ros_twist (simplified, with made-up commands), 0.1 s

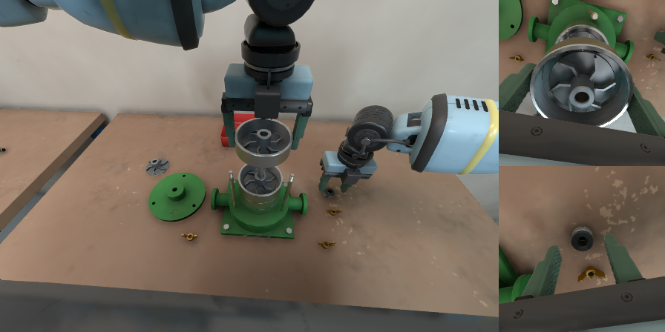R 494 -215 44, 0 0 -100, 0 -100 0, 52. L 440 -5 259, -1 0 -100, 0 -100 0, 102. Base. Camera 192 5 482, 64 4 -77, 6 -100 0

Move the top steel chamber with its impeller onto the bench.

right_twist: {linear: {x: -0.004, y: 0.009, z: 0.030}, angular: {x: 0.00, y: 0.00, z: 0.04}}
right_gripper: {position: 0.052}
left_twist: {linear: {x: -0.005, y: 0.029, z: 0.015}, angular: {x: 0.00, y: 0.00, z: 0.00}}
left_gripper: {position: 0.084}
cmd_vel: {linear: {x: 0.000, y: 0.000}, angular: {z: 0.00}}
